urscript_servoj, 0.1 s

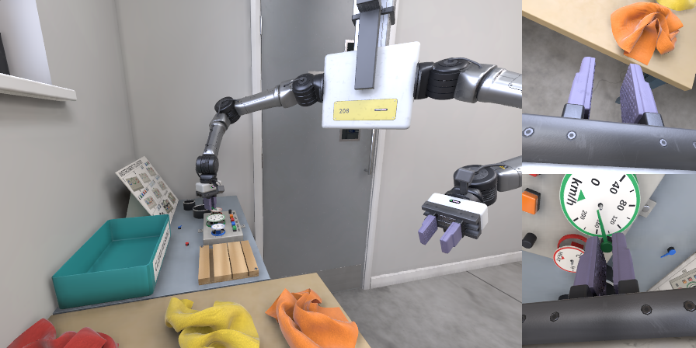R joints 37 80 -80 98 72 -50 126, 338 -528 949, 0 0 -100, 98 -21 0, 11. L joints 58 59 -101 118 -16 -35 89, 481 205 1055, 75 -43 -50, -50 -87 0, 29. Torso joints 554. Base. Camera 1034 122 1292, -84 -49 -22, -50 87 -1
servoj([0.6477, 1.3923, -1.3940, 1.7052, 1.2625, -0.8752, 2.1953]) # right
rq_move(226) # right
servoj([1.0073, 1.0330, -1.7575, 2.0654, -0.2851, -0.6090, 1.5524]) # left
rq_move(177) # left
set_torso([0.554])
set_base([0.000, 0.000, 0.0000])

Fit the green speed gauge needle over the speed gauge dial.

servoj([0.6890, 1.3697, -1.4511, 1.7292, 1.2223, -0.8744, 2.2610]) # right
rq_move(255) # right
set_base([0.000, 0.000, -0.0002])
